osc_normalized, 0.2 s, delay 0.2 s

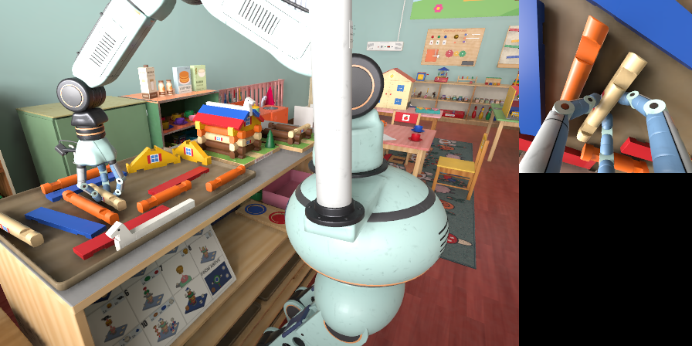R 487 265 847, 0 0 -100, -5 -100 0, 29, tips 0 -16 148, 21 16 148, -21 16 148. Base. Camera -218 603 1197, 51 -76 -40, -83 -56 1

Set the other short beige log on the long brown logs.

[-0.001, -0.002, 0.060, 0.000, 0.000, 0.000, 0.80, 0.000, 0.000, 0.000, 0.000, 0.000, 0.000, 0.000, 0.000, 0.000, 0.000, 0.000, 0.000]
